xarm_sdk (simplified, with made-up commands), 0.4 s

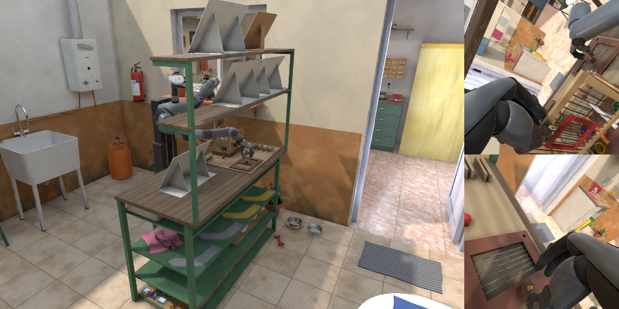R 752 5 984, 0 0 -100, 84 55 0, 37, tips 17 20 124, 26 73 125, 6 73 125, -13 40 67. L 402 163 1271, 8 33 -94, -100 3 -7, 0, tips 17 -38 123, 24 -55 125, 6 -54 124, -13 -42 57. Base. Camera 1816 -1952 1857, -49 80 -36, 85 52 0
right.set_servo_cartesian([752.1, 5.1, 984.0, 179.9, 0.1, 123.3])
right.set_gripper_position(324)
right.move_thumb(16.7, 20.2, 124.0)
right.move_index(25.9, 73.2, 125.1)
right.move_middle(5.6, 73.3, 124.7)
right.move_ring(-13.1, 40.0, 66.7)
left.set_servo_cartesian([402.3, 163.4, 1270.8, -175.8, 19.3, -90.4])
left.set_gripper_position(1)
left.move_thumb(16.9, -37.7, 122.9)
left.move_index(24.2, -54.6, 124.5)
left.move_middle(5.6, -53.8, 124.4)
left.move_ring(-13.5, -42.0, 56.9)
base.move(0.0, 0.0, 0.0)

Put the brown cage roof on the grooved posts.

right.set_servo_cartesian([752.1, 5.2, 983.9, 179.9, 0.1, 123.3])
right.set_gripper_position(322)
right.move_thumb(16.8, 20.1, 124.0)
right.move_index(26.2, 73.0, 125.3)
right.move_middle(5.6, 73.4, 124.7)
right.move_ring(-13.3, 40.1, 65.9)
left.set_servo_cartesian([402.5, 164.0, 1262.0, -175.8, 19.3, -90.4])
left.set_gripper_position(0)
left.move_thumb(19.9, -60.8, 112.7)
left.move_index(23.2, -41.8, 119.3)
left.move_middle(5.6, -41.5, 117.4)
left.move_ring(-13.3, -41.6, 57.2)
